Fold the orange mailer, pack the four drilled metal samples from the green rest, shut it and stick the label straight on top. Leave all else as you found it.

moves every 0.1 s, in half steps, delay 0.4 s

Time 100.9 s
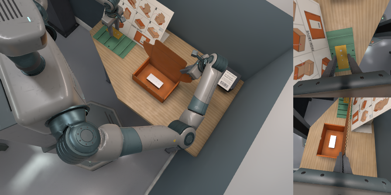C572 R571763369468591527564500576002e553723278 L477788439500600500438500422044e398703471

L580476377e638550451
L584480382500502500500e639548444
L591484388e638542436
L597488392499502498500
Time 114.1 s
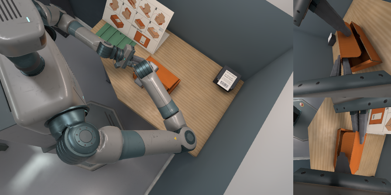C572 R527780361518596521563472573000e553724271 L528780385590542496460582460007e397752435

R495510493
R491468488
R487430484
R492408490
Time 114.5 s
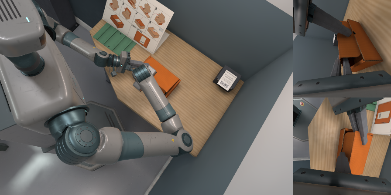C572 R525787358518596521563473573000e551727269 L527784383596528502474593474007e388759422

R507408506
R527438530
R541472548
R542508550
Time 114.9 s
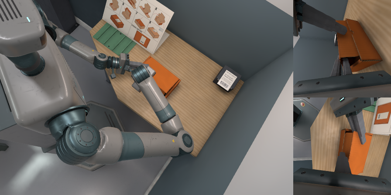C572 R524780357518596521563472573000e553725269 L527784383596526503475594475007e387759421

R533528539
R519526520
R507516508
hold
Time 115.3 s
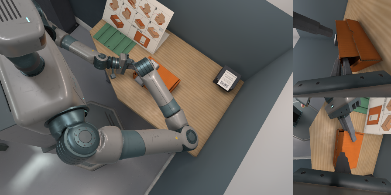C572 R529773362518596521563472573000e555721273 L526784383596526503475594475007e387759421

hold
hold
L499498498500500500500
hold
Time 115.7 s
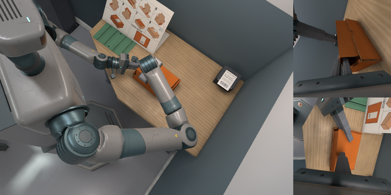C572 R532776366518596521563473573000e555721275 L526784383596526503475594475007e387759421

hold
hold
L499498498500500500517
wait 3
L497498499
L477492496500502500500
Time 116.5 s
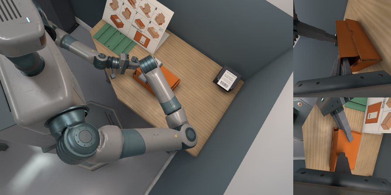C572 R532777366518596521563472573000e555721275 L526784383596526502475594475016e387759421

L448486493
L425480491
L413476494
R496518495 L413474494
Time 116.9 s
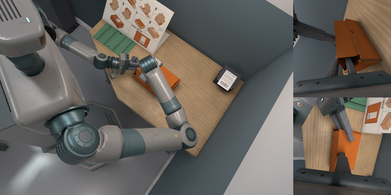C572 R532776366518596521563472573000e555721275 L526784383596527502475594475024e387759421

R495538493 L414474496
R494552491 L436480496
R496556491
R497548493
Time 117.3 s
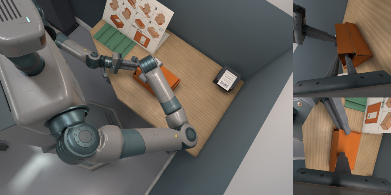C572 R532776366518596521563472573000e555721275 L515781382596527502474593475024e378756422

R498542494
R499532496
R499526496
R499518496
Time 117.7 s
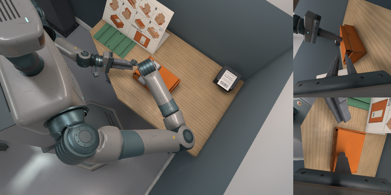C572 R531785365518596521563472573000e552725273 L505778382596527501474593475024e367751423

R500508496 L497498499498500501500
R518476480493500505500 L500496506490500506500
R539442458487500512510 L505492517478502515497
R559418444487500510508 L508490525470502523500
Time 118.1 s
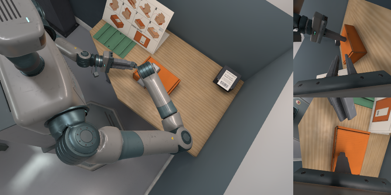C572 R531790365518596521563472573000e551727272 L505778382596527502474593475024e367751422

R565418442491504504500 L507490529465502527496
R568430449502506488505 L506490530464502529500
R569444457513510473509 L506488530464502529497
R569458464522512463500 L505488528466502529500
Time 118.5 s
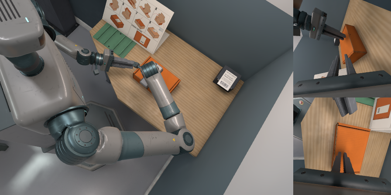C572 R535785361515597517564477574010e553725270 L506778384595531499470590469021e368750426

R573466466527514459503 L505490528466500529497
R576474469530514458500 L506488530464500529500
R579478471533512459504 L507488529465498531500
R579484472533512459500 L509488529467498530500
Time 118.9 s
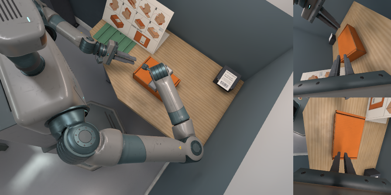C572 R546774353522596518565471571015e558716262 L507776389589545491457576452014e376741441

R580488474533512459503 L510488526468496532496
R585492477533512459500 L512490523470496532500
R588496478535510458504 L515490520470494533495
R591500481536508460500 L517492517473492535500
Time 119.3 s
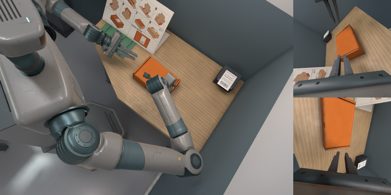C572 R559770348545584531560446559022e557717249 L508775394580556482446558439011e383731453

R594504482536508460503 L522492511474490536500
R599506484537508459500e464528452 L526492505476490538500
R602508487537506459503 L528494500478488537500
R607514494536504460500 L531494496483486537500e589496507
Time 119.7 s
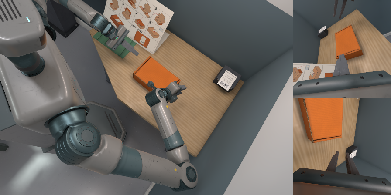C572 R575770344567562542546422541029e550721234 L511773398569567472439533428000e394721462

R610520499533504463504 L533496491485486538500e597504500
R610530512527504470500 L538496487488484539500
R610540523523502476500 L540498482489482541500
R607550537516500485500 L542498481490482540500
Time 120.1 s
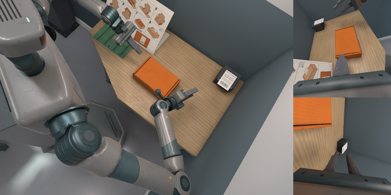C572 R590771342579539548531408524035e546725228 L515773399557576468439513422000e402719464

R607560546510500492500e503532589 L542498481493480542500
R604566555e508526607 L542498481495480541500
R604568560e507524620 L542496481497480540500
R577552547500502500500e505518599 L530496484497484531500
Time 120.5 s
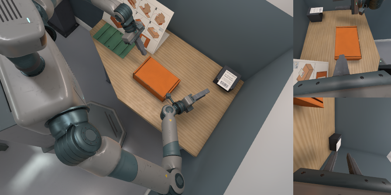C572 R610777345584516551514401509039e541733233 L523773397540585467447492415000e422721463

R545530527 L517496489
hold
hold
hold
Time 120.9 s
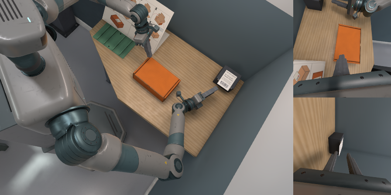C572 R625787353585514552512401507039e542737245 L529773394526591467459480411000e436721459

hold
hold
R500498500
hold
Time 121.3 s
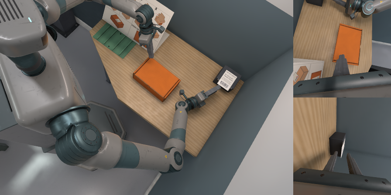C572 R629789355585514551512401507039e542738252 L530772393522592468463477410000e442721457

R498496501
R498494501 L496498500
hold
R498496501
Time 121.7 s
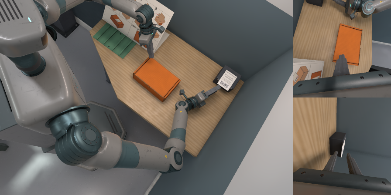C572 R629790355585514551512401507039e543738252 L531773393522592468462478410000e443721457

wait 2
R511500506
R525502514
R539502521
R542504524
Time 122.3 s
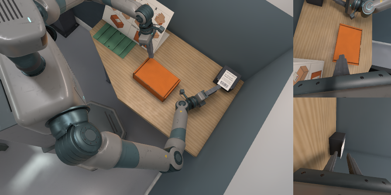C572 R629789355585514551512401507039e543738252 L530773394522592468462478410000e442721457

R541506522
R539506521
R527502513
R514498507
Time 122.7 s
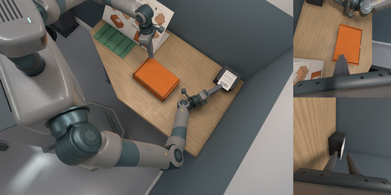C572 R632790357585514551512401507039e543738256 L530773394522592468462478410000e442721457

hold
hold
hold
R499498498500500500461
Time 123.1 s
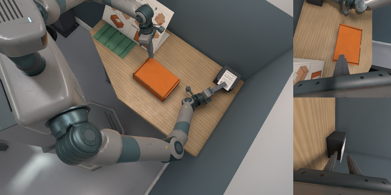C572 R639791361585514551512401507039e544737264 L530773394522592468462478410000e442721457

hold
hold
hold
R495498498
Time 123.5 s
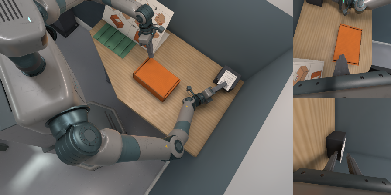C572 R640791361585514551512401507034e544737264 L530773394522592468462478410000e442721457

R486488491
R472476483
R460464475
R456456470e508486439
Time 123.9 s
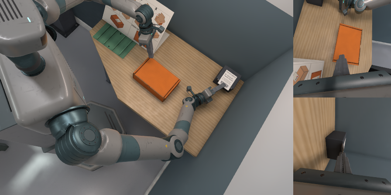C572 R640791361585513551511401508000e544737265 L530773394522592468462478410000e442721457

R442444463e509480425
R426432454e507476411
R411424450e502474402
R402422449e497476406
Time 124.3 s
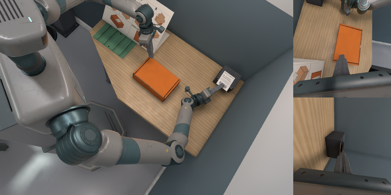C572 R635787358585514551512401507000e544736256 L530773394522592468462478410000e442721457

R391432460e490486426
R384448475e484500448
R376468496502502499500e478518477
R371484511e472534500
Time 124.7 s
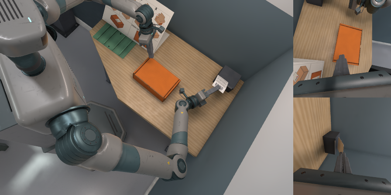C572 R624777352585515551513401507000e545733245 L530773394522592468462477410000e442721457

R363496523501504497500e467546520
R360500528
R359504529500504500500
R359504529
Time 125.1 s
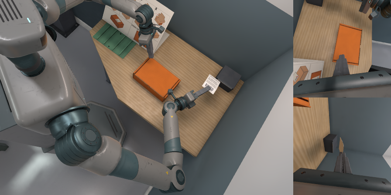C572 R605769348585515550513401507000e543732234 L530773393522592468462478410000e442721457

R360504528500504500500e450560548
R361504530e447560551
R361504530501504497500e442560555
R361506530e435562558
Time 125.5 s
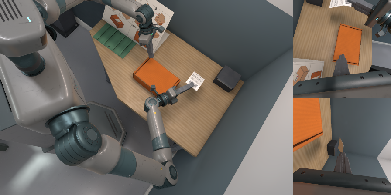C572 R583770353586515549513401507000e537740237 L530773394522592468462478410000e442721457

R359504529e430560561
R367504528500502500500e429556559
R404502519500502500500e446538543
R448500510e469520525
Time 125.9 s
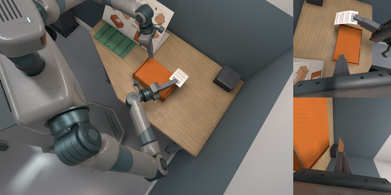C572 R558771359587514547513401507000e526752247 L530773394522592468462478410000e442721457

Re491506510
R495500498
hold
hold
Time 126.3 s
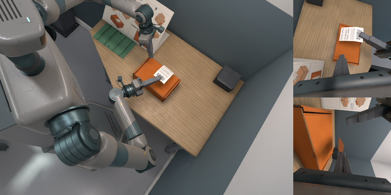C572 R541771363588514546513401507000e517759254 L530773394522592468462478410000e442721457

hold
hold
hold
R499500498
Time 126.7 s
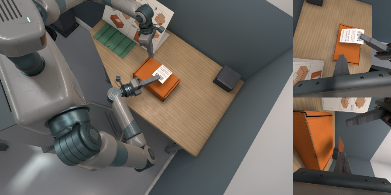C572 R540772363588514546512401507000e516760255 L530773394522592468462478410000e442721457

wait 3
R494526496 L530508473
R491552493 L560518446
R488566492 L585528423
R489562489e482510499 L592532418
R490552491e486508502 L578538430
R489544494e488506503 L557546449
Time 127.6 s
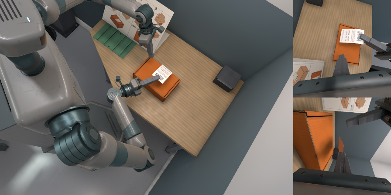C572 R540772363588514546512401507000e516760255 L531773393522592468462478410000e443721457

R491530495e492504501 L529552471
Re496502501 L512554487
L502548495
R497498499500500500512 L500538500
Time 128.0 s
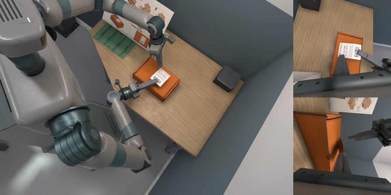C572 R538784362588514546512401506000e511762254 L546779380521592468462477410000e460727444

R499494498 L499524498
R499490498
hold
R497494497
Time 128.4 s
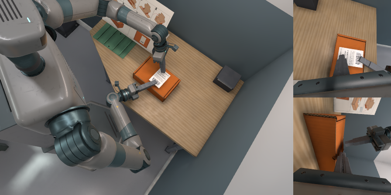C572 R537787362588514546512401507000e511762254 L549787377521592468462477410000e461730441

R480494489
R461490477 L497504497
R449486464e479508480 L492490490505502496500
R452480455500502500503e484502470 L485478480510504492510
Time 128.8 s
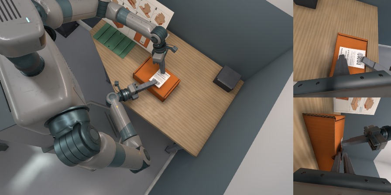C572 R537786361588514546512401507012e511762253 L549789377522592468462478410000e460731441

R477466436e502490452 L474476463524512484507
R499452416500500500540e518476428 L467482451533516476519
R521440401502500499540e534464409 L467496449536518472500
R530438402502500499515e537456405 L471508454530514477523
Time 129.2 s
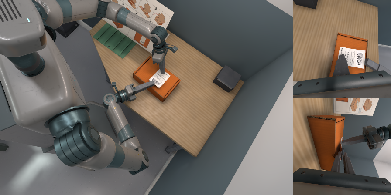C572 R533785359588514546513401507012e509763251 L549789377522592468462478410000e460731441

R525454428e529466432 L481518469520510485500
L489526483
R504490488 L493522494
L495510498
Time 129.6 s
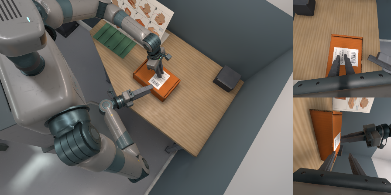C572 R531778347588515546513401507055e510761241 L544787371531593481454497411019e460732440

L487496488
L478486478
L475496476
L484508483
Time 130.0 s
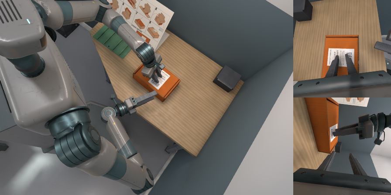C572 R534773338588514546513401506060e514756232 L542789367536592487450508413027e460734437

L490516491
L495506498
L492474501
L483442505501500502503
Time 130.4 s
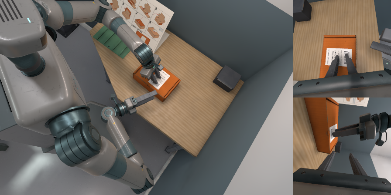C572 R534773338588514546513401506060e514756232 L540789364536592487450507413027e460735437

L462418517500500500500
L439416531500500500509
L419424541e459462559
L412428544500500500521e452460562
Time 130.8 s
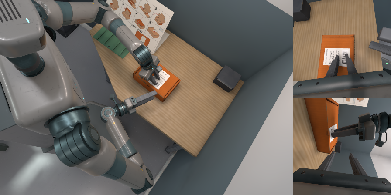C572 R534773338588514546513401506060e514756232 L539788364536592487450507413027e460735437

L410430545
L414434543
L437454530
L464474517
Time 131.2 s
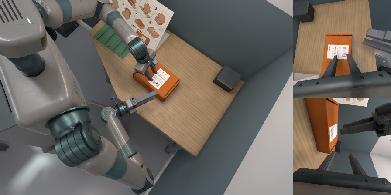C572 R534773338588514546513401506060e514756232 L531777368536592487451508413039e457731443

hold
R499498498
hold
hold
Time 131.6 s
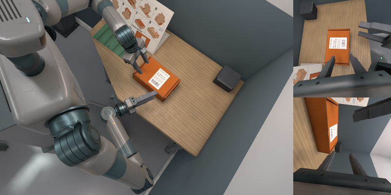C572 R534773338588514546512401506060e514756232 L518766375537592487451508413060e448725452

hold
hold
hold
hold
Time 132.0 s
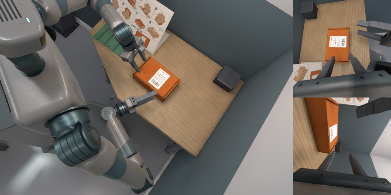C572 R534773338588514546513401506060e514756232 L516765376536592487451507413060e447724453

hold
hold
hold
hold
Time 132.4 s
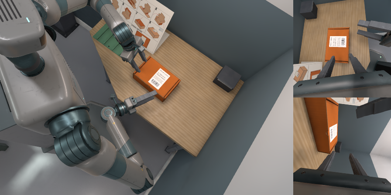C572 R534773338588514546512401506060e514756232 L516765376536592487451507413060e448724453

hold
hold
hold
hold
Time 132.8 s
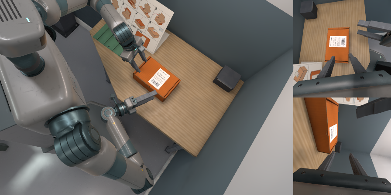C572 R534773338588514546513401506060e514756232 L516765376536592487451507413060e448724453

done
